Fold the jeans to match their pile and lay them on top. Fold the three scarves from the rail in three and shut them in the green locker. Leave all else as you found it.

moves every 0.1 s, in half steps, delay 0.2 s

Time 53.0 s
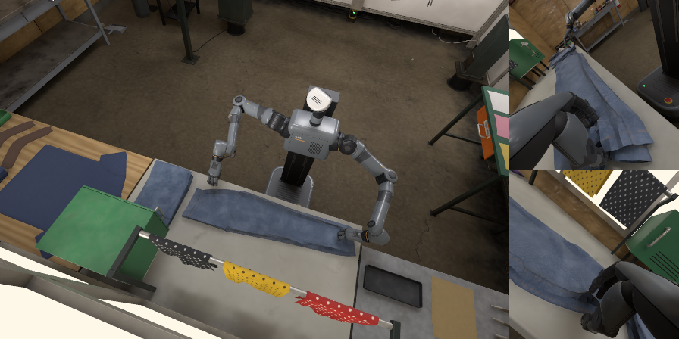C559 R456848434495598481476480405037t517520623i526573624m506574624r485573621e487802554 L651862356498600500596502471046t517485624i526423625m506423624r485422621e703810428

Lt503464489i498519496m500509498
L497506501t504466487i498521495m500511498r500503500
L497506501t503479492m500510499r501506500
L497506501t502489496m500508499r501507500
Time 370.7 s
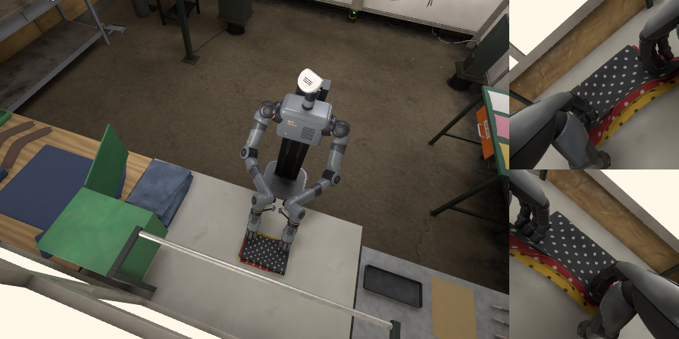C559 R514862361499600496471496404059t517509624i527584625m506585624r484584621e504828474 L558861348499600496530504595060t517492623i527416625m506415624r484415621e629828436

hold
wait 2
R500504500m500498500 Lm500502500
R502504507 L504506508
R504504514 L508504515
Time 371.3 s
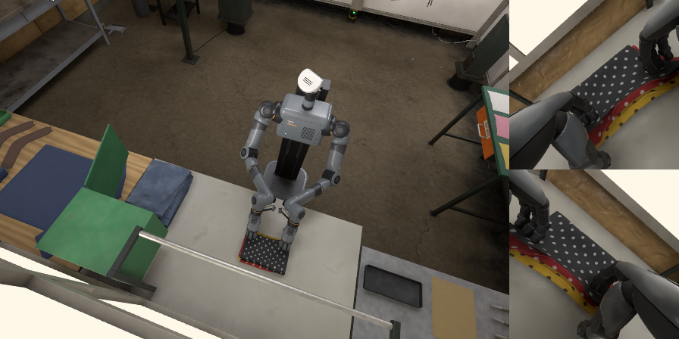C559 R514862361499600496471496404059t517509624i527584625m506585624r484584621e504828474 L558860348499600496530504595060t517492623i527416625m506415625r484415621e629828436

R508504526 L510504527
R512504535 L512504535
R512504540 L514504540
R510504539 L514504540
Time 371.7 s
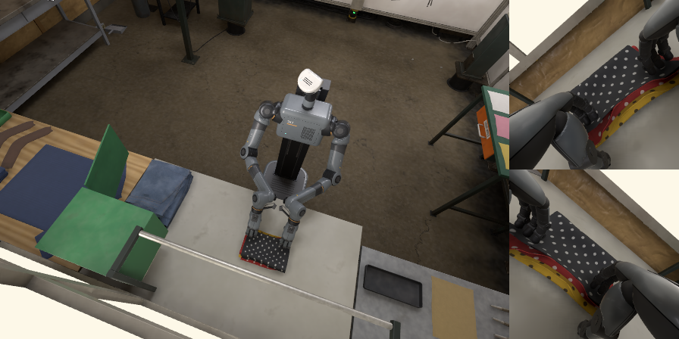C559 R516862365499600496471496404059t517509624i527584625m506585624r484584621e504829477 L559861352499600496530504595060t517492623i527416625m506415625r484415621e631830438

R510504539 L514504540
R512504540 L514504540
R512506540 L514504540m500501499
R512506540 L514506540
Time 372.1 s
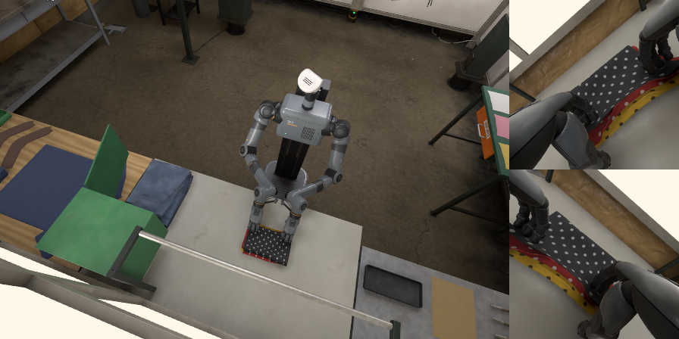C559 R518862373499600496471496404059t517509624i527584625m506585624r484584621e502834484 L562860360499600496530504595060t517492623i527416625m506416625r484415621e635834443

R512504540i500500499 L514506540
R512504540 L514504540m500501500
R512506540 L513504542
R512504540 L514504540
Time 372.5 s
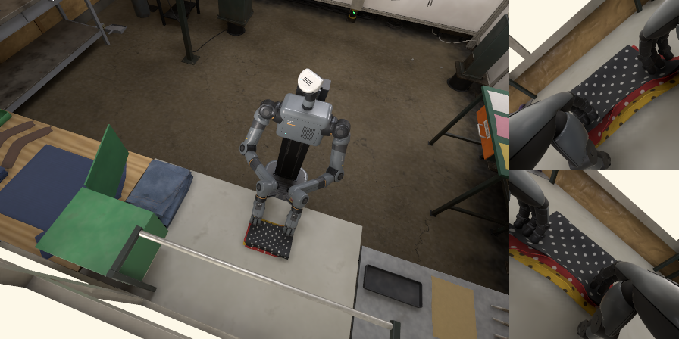C559 R521862383499600496471496404059t517509624i527584624m506585624r484584621e502837490 L565861370499600496530504595060t517492623i527416625m506415624r484415621e640838449

R512504540i500500501m500498501 L514504540m500501501
R512506540 L514504540
R512506540502502501500 L512504540
R512506540 L514506540
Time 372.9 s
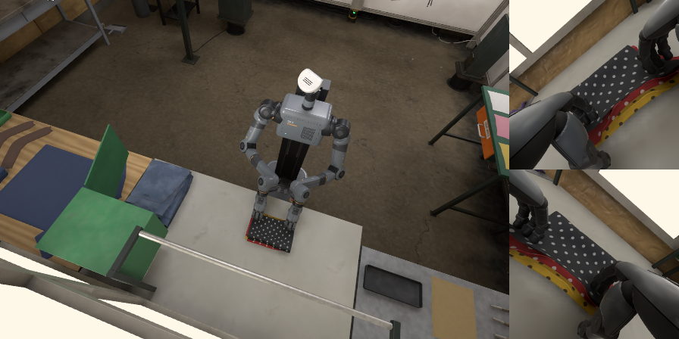C559 R524862392499600496471496404059t517509624i527585624m506585625r484584621e502840497 L567861378499600496530505595060t517492623i527416625m506415624r484415621e644841455

R512506540 L514506540
R512506542503500499500m500498500 L513504542
R512506542 L513504542m500502500
R512506540m500498499 L514504540
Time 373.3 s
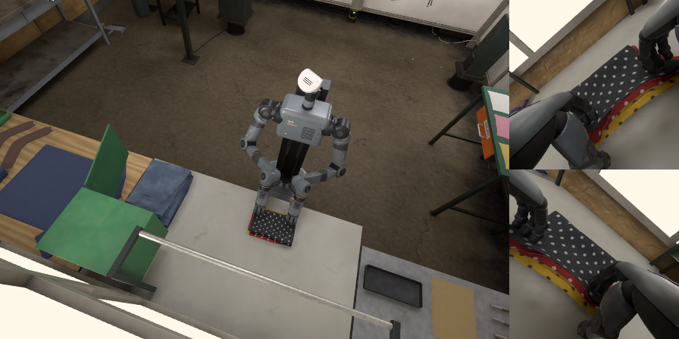C559 R527862400498600496470495405059t517509624i527584625m506585625r484584621e502842504 L570861387499600496530505595060t517492623i527416625m506415625r484415621e648843461

R512506535 L512506535
R509506530 L511506531
R507504523m500498500 L509504524
R505504516 L507504517503498499500
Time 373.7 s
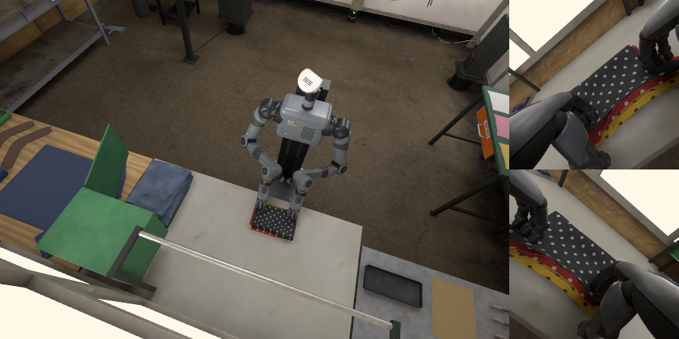C559 R529862409499600496470496405059t517509624i527584625m506585624r484584621e503844512 L572861395499600496530505595060t517492623i527416625m506415625r484415621e651844467

R503506509 L503504509
hold
hold
L501506503
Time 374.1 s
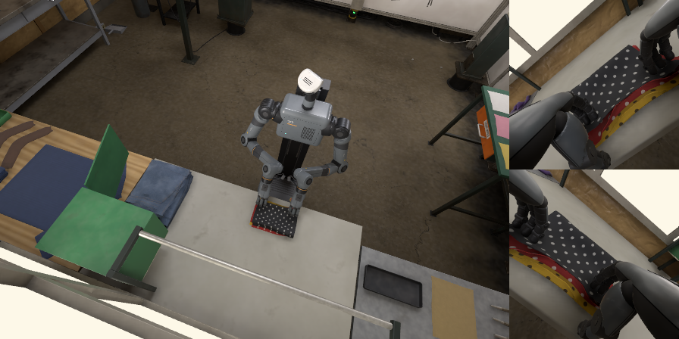C559 R530862412499600496471496405059t517509624i527584625m506584624r484584621e503844515 L573861399499600496529504595060t517492623i527416625m506415625r484415621e652845470

R503504509500500500500 L503506509500500500500
R506506521 L506504519
R508506528497500501500i500500499 L510504527499500502500
R510506528497500501500t500501500r500499500 L510504527497500501500t500499500i500501500r500501500
R508508521491500503500i500499500 L506506519491500503500
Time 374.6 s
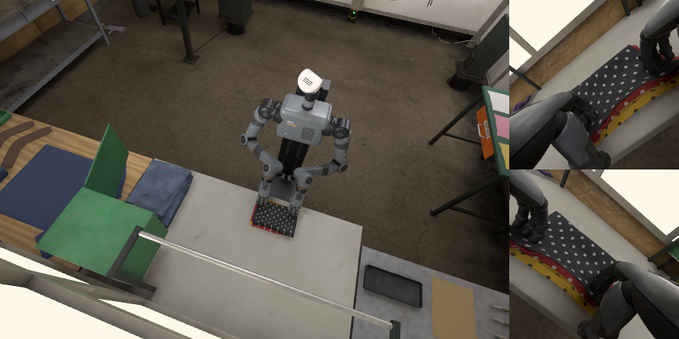C559 R531862414499600495471495405059t517509624i527584625m506584624r484584621e503844517 L574861401499600495530505595060t517492623i527416625m506416625r484415621e654845472

R504510514484500505500t500502500i500498500 L504510512482500504500t500498500m500502500r500502500
R503512509479500506500t500504500i500497500m500499500r501494500 L504510508477498507500t500496500i500501500m500501500r501506500
R503512509477500507500t500501500i500498500r500499500 L504508508477500507500t500499500r500501500
R503510509477500507500t500503500i500498500r500495500 L504508508477500507500t500496500i500502500m500501500r500505500
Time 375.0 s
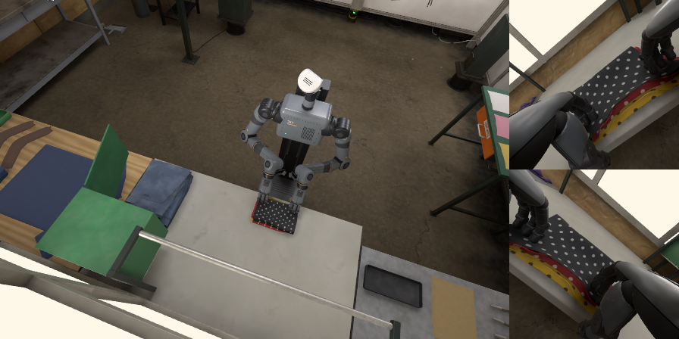C559 R532863419496599487471486405058t517510624i527584624m506584624r484584621e502844525 L575862405496599487529513595058t517491623i527416625m506416625r484416621e658845478

R502510507477500507500t500501500r500501500 L502510507477500507500t500499500i500501500r500500501
R503512505477500507500t500502500r500497500 L502510507477500507500t500497500i500501500r500504500
R503510505477500507500t500506500i500496500m500498500r500497500 L502510507476500509500t500492500i500504500m500503500r500503500
R502510507477500507500t500501500i500498500m500497500r500500499 L504508508476500509500t500499500i500502500r500500499
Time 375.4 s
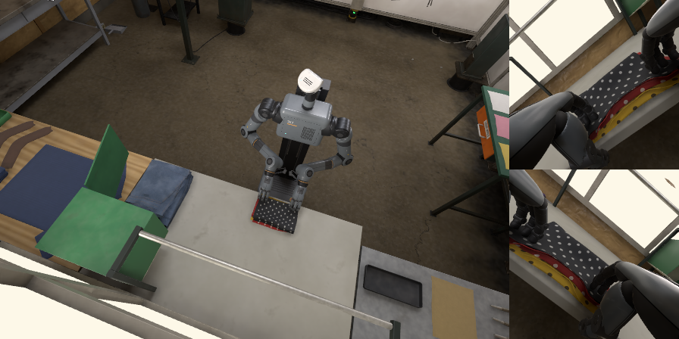C559 R533864420491596472472470409055t517512624i527582624m506584624r484580621e502843534 L576863406491596472528530591055t517488623i527417625m506416625r484419621e664844486

R503512509476500509500t500504500i500497500m500499500r500497500 L504508508477500507500t500496500i500503500m500502500r500502500
R504514508477500507500t500498500i500499500m500497500r500501500 L504510508477500507500t500503500i500501500m500503500r500499500
R503512505477500507500t500499500m500498500 L502510507477500507500t500502500m500502500
R503512505477498507500t500501500i500499500m500499500r500498500 L502510507477500507500t500502500m500502500
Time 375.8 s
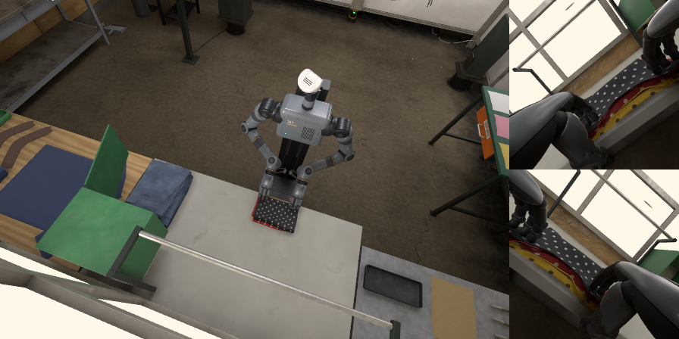C559 R533866421485587453474451417049t517515624i527580624m506582624r485579621e503842542 L576865407486587453526549583048t517484624i527420625m506418625r485421621e668842493

R502514507477498507500t500501500m500498500r500499500 L503510505479500508500t500499500i500502500m500502500r500501500
R501510504482500504500m500499500r500497500 L501510504483500507500t500497500m500501500r500505500
R501506503489500503500t500507499i500496500m500497500r500497500 L501506503488500504500t500499500i500501500r500501500
R501504503493500502500t500502500m500496500r500498500 L501502503492500504500t500498500i500502500r500504500
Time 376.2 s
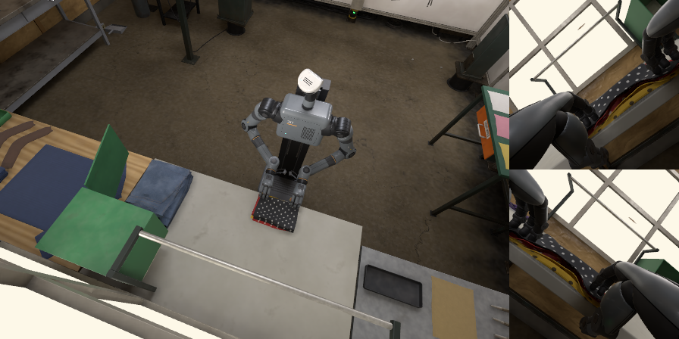C559 R533868422481576438478435427048t517516624i527580624m506582624r485578621e503840546 L576866408481577439523564573049t517485624i526421625m506420625r485421621e670841497

R501504503493500502500t500502500i500495500m500495500r500498500 L501502503493500502500t501491499i500506499m500504499r500504500
R501504503493500502500m500495500r500498500 L501502503493500502500t500497500i500504500m500504500r500503500
R501502504493500502500t500502500i500496500m500495500r500497500 L501500503493500502500t500497500i500505500m500505500r500503500
R501502504495500503500i500496500m500495500 L501500504493500502500m500505500
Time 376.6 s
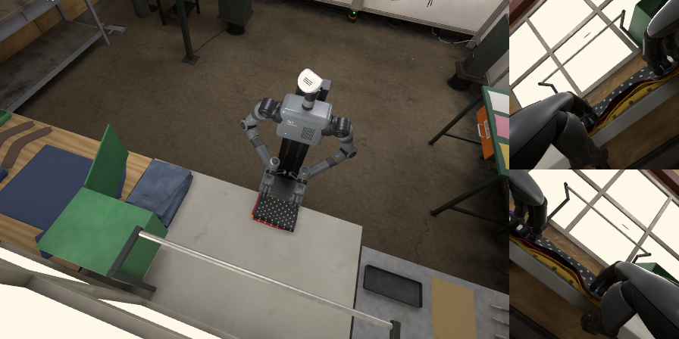C559 R533868422479571433479429432043t517519623i526578624m506580625r485576621e501840546 L577867408479571433521570568044t517482623i526423625m506420625r485425621e671840497

R501502504495500503500t500501500i500499500m500499500r500497500 L501500504493500502500t500499500i500502500m500501500r500503500
R501502503495500503500t500509499i500495500m500497499r500497500 Lt500492499i500505499m500502499r500504500
Rt500501500i500498500m500496499r500499500 Lt500501500i500501500m500501500r500501500
Rt500507499i500495499r500497500 Lt500496499i500504499m500503499r500504500
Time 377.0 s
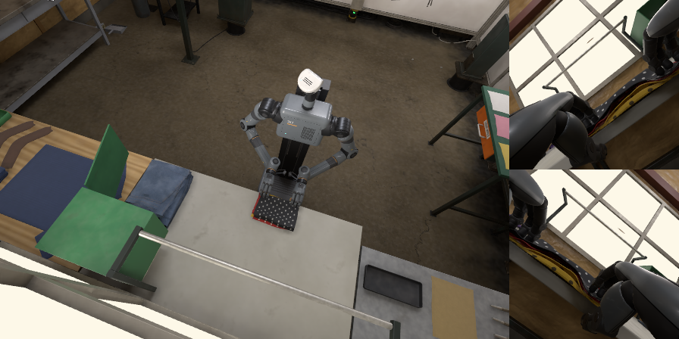C559 R534868423478567429480426436039t517520623i526575625m506577625r485573621e500839546 L577867409478567429520574564037t517479623i526427625m506424625r485428621e672839496

Rt500496501i500499500r500501500 Lt500504500i500499500m500503500r500498500
Ri500499500m500497500 Lm500503500r500497500
Ri500499500m500496500 Lt500503501
Rt500498500 Lm500503500
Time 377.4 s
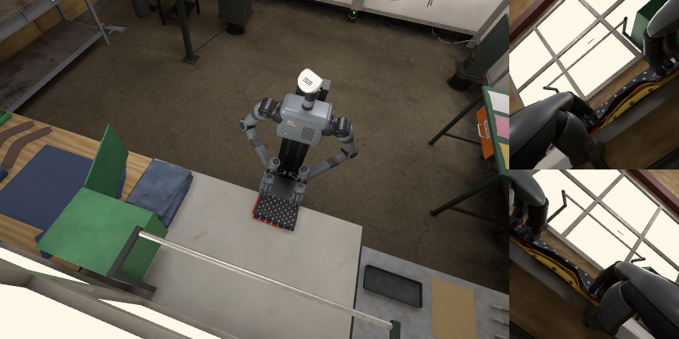C559 R534868423477566428481425437032t517525623i526573624m506575624r485572621e500839546 L577867409478567429520575564032t517476623i526428624m506426624r485430621e672839495

Rt500501500i500497500r500499500 Lt500499500i500502500r500501500
R499502502t500504499i500499500m500498499r500495500 L502502501497500501500t500497500m500502500r501506500
R501502504500500500500t500508499i500496500m500497499 L501502503t500498500i500501500m500502500r500502500
R501502504498500499500t500501500i500499500m500498500r500498500 L501500503497498501500t500497500i500501500r500505500
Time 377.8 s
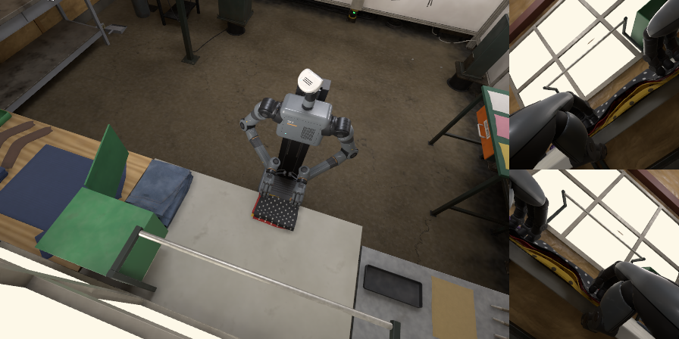C559 R534868423477566428481425437036t517521624i526573625m506574625r485573621e500839546 L577867409478566429520575563035t517478623i526428625m506427625r485427621e672839496

R501502504t500506499i500495499m500497499r500497500 L501500504497498501500t500491498i500506499m500505499
R501502504t500499501i500498500m500498500r500499500 L501502504497500501500t500498500i500503500r500502500
R501502504497500501500t500501500i500495500m500494500r500497499 L501500503497500501500t500494499i500504499m500504499r500503500
R503502505m500495500 L501500503497500501500t500503501i500501500m500502500r500501500
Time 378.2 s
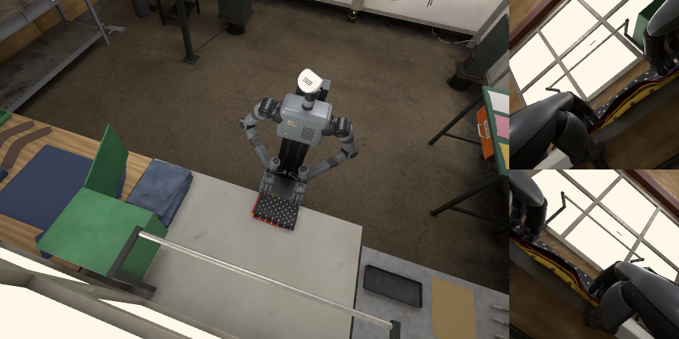C559 R534867424478565427481424438029t517527623i526572625m506574625r485570622e500839546 L577867410478564427519577562027t517473623i526430624m506428625r486432621e673839495

R501500503t500502500i499494500m500494500r500496500 L501500503t500500501r500503500
R501500503500500500500t500501500i500498499m500498499r500496500 L501500503498500499500t501490498i499507499m500504499
R501500503t500508498i499494498m500496498r500495500 L501498503t500498500i500503500m500505499r500503499
R501500504500500500500t499500500i500496499m500497499r500498500 L501498503499500502500t500499500i500504500m500506499
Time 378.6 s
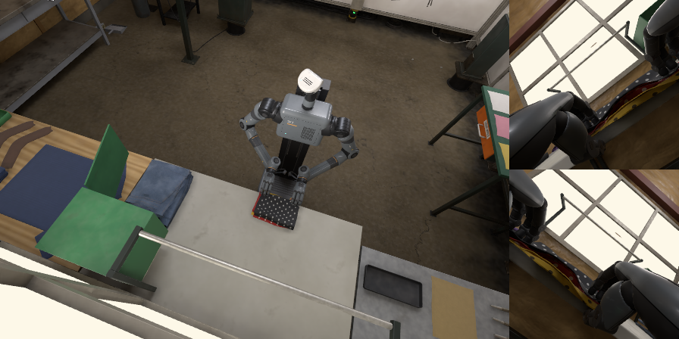C559 R534867425477563426481423439026t517527623i525569625m506571625r486567621e499839546 L577866411477563426518578560026t517473623i526431624m506429625r486434621e673839495

Rt500503500i500496500m500495500r500496500 L501498503499500502500t499502501i500503500m500505500r500503500
R501500503498500499500 L501498503i500504500m500505500
R501498503i500496500m500495500r500495500 L501498503t500497500i500504500m500505500r500504500
R501498503t500503500i500495500m500494499 L501498504498500499500i500504500m500506499
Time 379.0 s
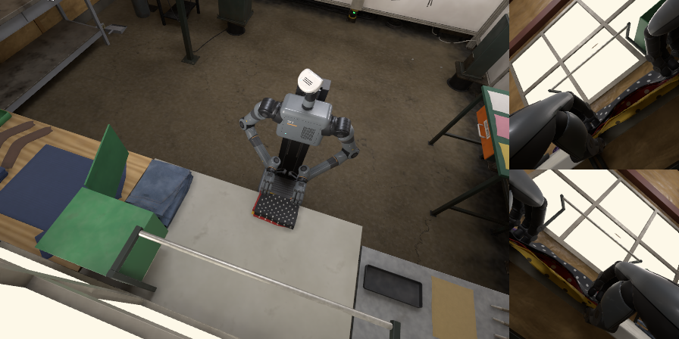C559 R534867426477563426482422440021t517530623i525566625m506568625r486564622e499838547 L577866411477562425518578559019t517469623i525435624m506433625r486436621e674839495

R501500503i500495500m500494499r500495499 Lt501495499i500503499m500503499r500504500
R501500503t500503501i500495500m500494500r501493499 L501498503t502483495i499510497m500506498r500503500
R501500503t500503501i499494500m500494500 Lt500498500i500504500m500505500r500504500
Rt500505500i499493499m500494499r501494500 Lt499499501i500501501m500505500r500505500
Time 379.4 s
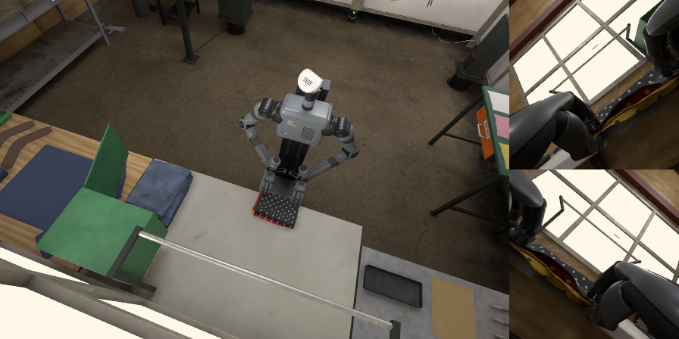C559 R535866426477562425481422441015t517532623i525563625m506564625r486561621e499838547 L578865412477561424518579559012t517466623i525438624m506436625r486440621e674838496

Rt500507499i499492499m500492499r501494499 Lt499506501i500499500m500505500r500505500
Rt500509499i499492499m500497499r501493499 Lm500507499r500506500
Rt501512497i499492498m500495498r500496498 Lt500502500m500507499r501506499
Rt501507498i499494498m500495498 Lt501497499i500502499m500503498r500502499
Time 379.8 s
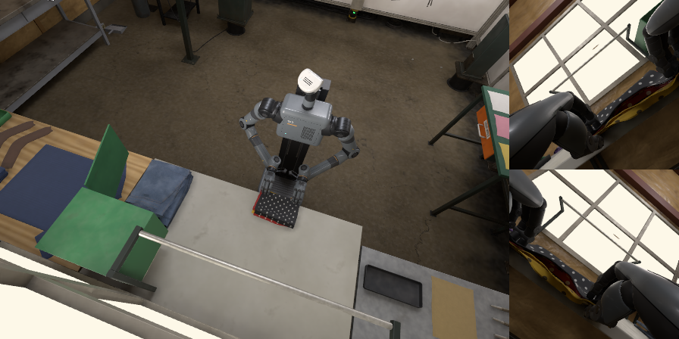C559 R535865427477562425482421441011t517533625i525559626m506562626r487557622e499838547 L578865412477561424518579558011t517466624i525439625m506440626r487445622e674838496

R498504499t502522492i499484494m500489496r500494497 Lt502481494i499510497m500506496r500499499
Rt505535483i498476490m500485494 Lt500498500i500501500m500503499r500503499
Rt506542477i498472487m500483493r501493497 Lt500500501i500502501m500501500r501506500
Lt501490497i500506498m500506498r500500499
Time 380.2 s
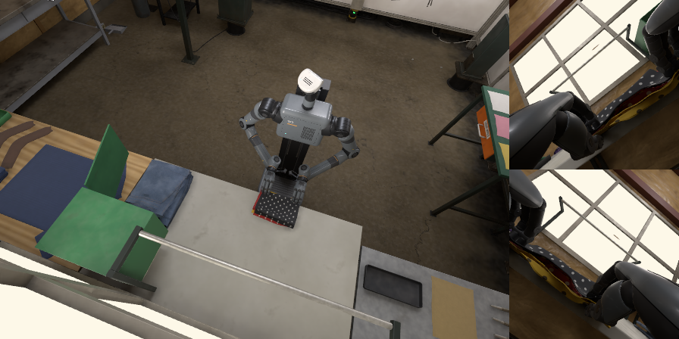C559 R535865426477562425482421441007t516537624i525559626m506560626r487557622e499838547 L578865412477561424518579558007t517463622i525440624m506441625r487445621e674838496

Rm500484492 Lt500498500i500501500m500504499r500503499
R500510500 Lt500496500i500505500m500507499
Lt501489497i499507498m500505498r500502499
Ri498471486 Lt503472488i499516494m500510495r500504498
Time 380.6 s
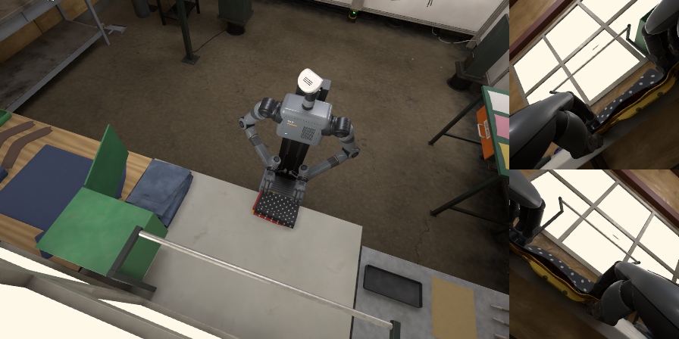C559 R535864426477561424482421441004t516539623i525559626m506560626r487556621e499838547 L578865412477561424518579558008t517465624i525440625m506441626r487447621e674838496

Lt501493498i500504499m500505498r500502499
Lt502480492i499513495m500509496
Lt505467484i498521491m500514494r500505498
Lt506461478i498525488m500516492r500506497
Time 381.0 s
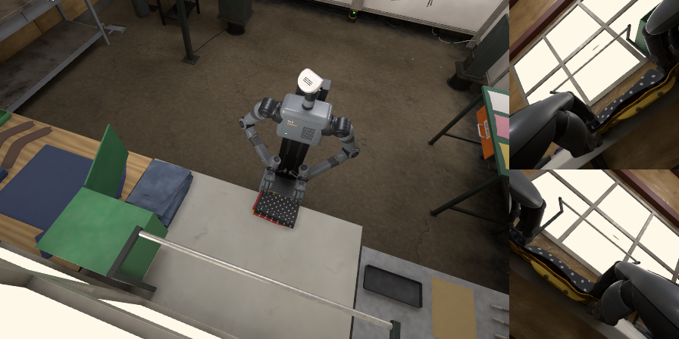C559 R535864427477561424482421442004t515539623i525559626m506560626r487556621e499838547 L578864412477561424518579558006t517463623i525441625m506441626r487447621e674838496

Lt506462479
hold
hold
hold
hold
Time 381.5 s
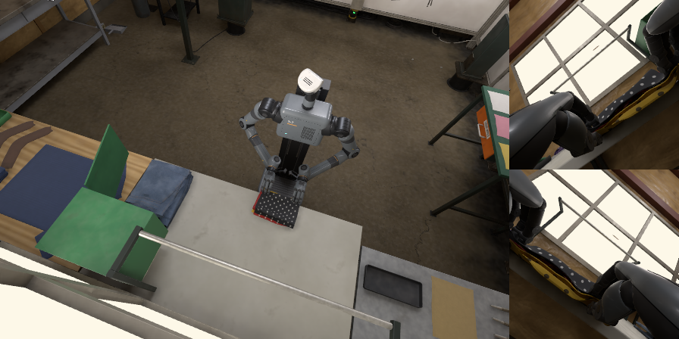C559 R535864427477561424482421442004t515539623i525559626m506560626r487556621e499838547 L578864412477560424518580558003t516461623i525441625m506441626r487448620e674838496

hold
Lr500504498
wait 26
L498506499
R498508499
L500506500
R497506501 L500506500
